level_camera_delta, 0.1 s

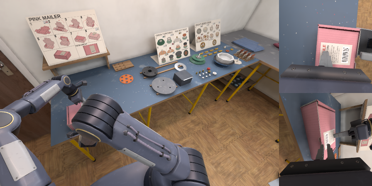R -303 644 378, -35 50 79, -20 -87 46, 10. L -363 648 490, 24 96 10, 40 -1 -92, 0. Base. Head -20 48. Camera 741, 0 74 67, 100 0 0

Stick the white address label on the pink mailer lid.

R543483508500500500500 L507492485500500500502 B500500500 E501500
